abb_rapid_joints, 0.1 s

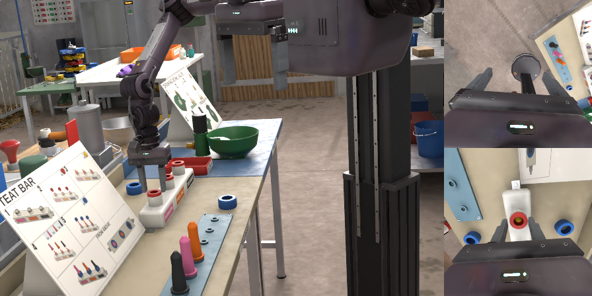R joints 59 88 -103 102 -47 -10 62, 298 -458 101, 0 0 -100, 64 -77 -1, 44. L joints 140 34 -125 105 -77 38 152, 467 181 482, 0 0 -100, 0 -100 0, 110. Torso joints 899. Base. Camera 1075 862 639, -59 -76 -28, -77 63 -9
T_ROB_R: MoveAbsJ [59.0,87.5,-102.7,102.4,-47.3,-9.7,61.7], vmax, fine, tool0;
T_ROB_R: g_MoveTo 44.4;
T_ROB_L: MoveAbsJ [140.3,34.2,-125.5,104.8,-76.9,37.6,152.0], vmax, fine, tool0;
T_ROB_L: g_MoveTo 110.0;
Set_torso [899.2];
Set_base [0.0,0.0,0.0];

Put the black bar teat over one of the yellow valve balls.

T_ROB_R: MoveAbsJ [59.1,87.9,-102.5,102.9,-47.5,-9.7,61.7], vmax, fine, tool0;
